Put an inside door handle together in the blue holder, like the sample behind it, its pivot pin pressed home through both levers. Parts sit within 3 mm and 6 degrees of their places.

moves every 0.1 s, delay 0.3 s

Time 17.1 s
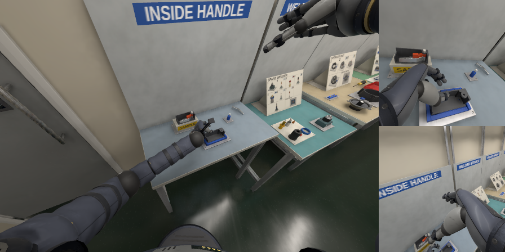C546 R551515340443559558554474580096t515488623i521606624m504606625r487607622l472604602e625546280 L532637379568565535544501410022t515472624i524435626m507435625r490460566l479461559e444615292 E501546

B500500448
R501499499 B500500441
L501500499 B500500434
R501500499 Le499497503 B500500429
B500500425
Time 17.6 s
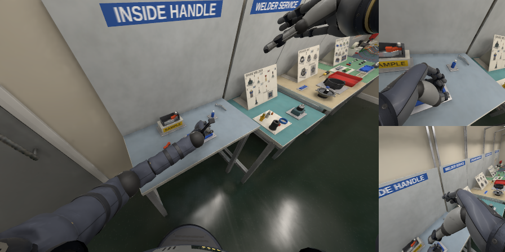C546 R551515340443559558554474580096t515488623i521606624m504606625r487607622l472604602e624546282 L532638379568565535544501410022t515472624i524435626m507435625r490460566l479461559e443615291 E501546

L500499500 B500500421
R500499499 B500500419
B500500418
B500500418
B500500419
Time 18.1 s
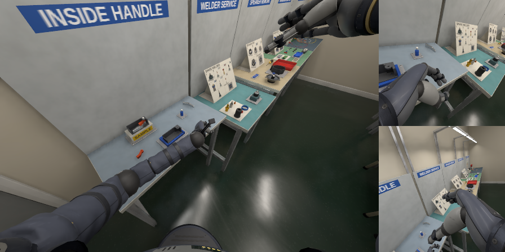C546 R552515340443559558554474580096t515488623i521606624m504606625r487607622l472604602e624546283 L532638378568565534544501410022t515472624i524435626m507435625r490460566l479461559e442614291 E501546

B500500422
B500500426
R499500499 B500500431
B500500438
B500500445
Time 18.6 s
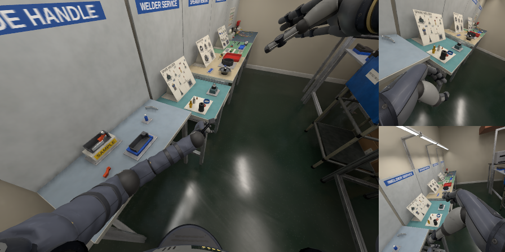C546 R552515340443559558554474580096t515488623i521606624m504606625r487607622l472604602e624546282 L532638378568565535544501410022t515472624i524435626m507435625r490460566l479461559e442614292 E501546

L498500500 B500500453
R498500501 B500500461
B500500471
B500500481
R498500500 B500500491
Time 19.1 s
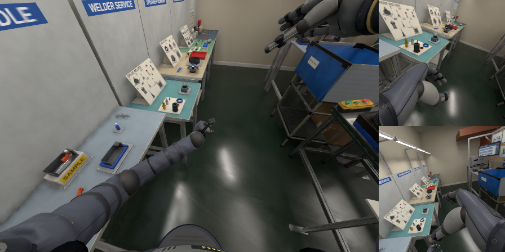C545 R552515340443559558554474580096t515488623i521606624m504606625r487607622l472604602e625546281 L532638379568565535544501410022t515472624i524435626m507435625r490460566l479461559e443614292 E501546

L498500500 B503500497
B511500500
R499500502 B521500501
B530500501
B539500501
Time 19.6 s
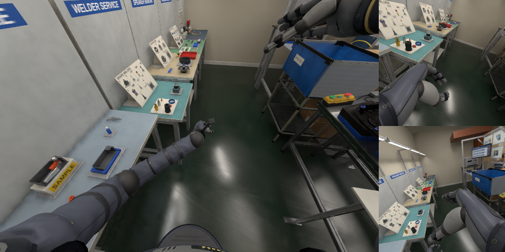C545 R551515340443559558554474580096t515488623i521606624m504606625r487607622l472604602e625546279 L531638379568565535544502410022t515472624i524435626m507435625r490460566l479461559e444614293 E501546

B547500501
B554500500
B560500500
B565500500
L500501502 B568500501
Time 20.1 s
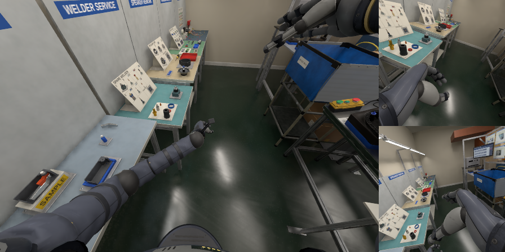C545 R551515340443559558554474580096t515488623i521606624m504606625r487607622l472604602e625546277 L531638379568565535544501410022t515472624i524435626m507435625r490460566l479461559e444614291 E501546

B569500500
B570500500
B569500500
B566500501
B561500501
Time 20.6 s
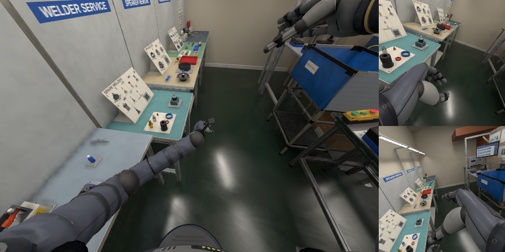C546 R551515340443559558554474580096t515488623i521606624m504606625r487607622l472604602e625546275 L531638379568565535544501410022t515472624i524435626m507435625r490460566l479461559e444614289 E501546

B556500500
B550500500
B542500500
B533500500
B524500500
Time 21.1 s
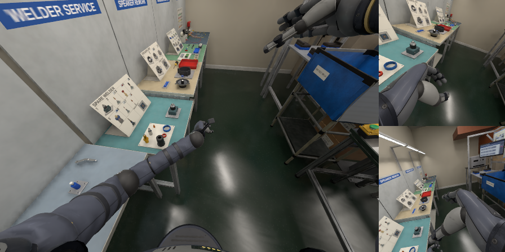C546 R551515340443559558554474580096t515488623i521606624m504606625r487607622l472604602e625546276 L531638378568565534544501410022t515472624i524435626m507435625r490460566l479461559e444614290 E501546

B515500500
B506500502
B500500508
B499500519
L498499499 B500500532
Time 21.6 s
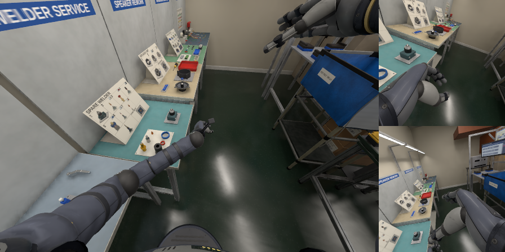C546 R551515340443559558554474580096t515488623i521606624m504606625r487607622l472604602e625546278 L531638378568565534544501410022t515472624i524435626m507435625r490460566l479461559e444614292 E501546

R497500502 B500500544
B500500554
R497500501 L498500501 B500500563
B500500570
B500500574
